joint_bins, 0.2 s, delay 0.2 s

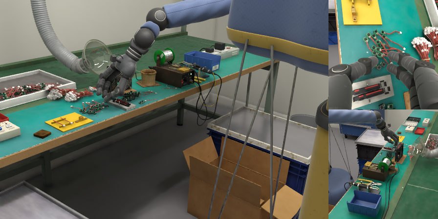R joints 56 33 -85 96 -40 -24 138, 769 50 54, 29 49 -82, 96 -18 23, 18, tips 0 -22 176, 15 18 178, -15 19 178. Torso joints 851. Camera -361 928 574, 63 -68 -37, -72 -69 4

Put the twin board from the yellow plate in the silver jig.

127 128 128 127 129 128 126 29 128 128 128 128 130 129 128 130 129 128
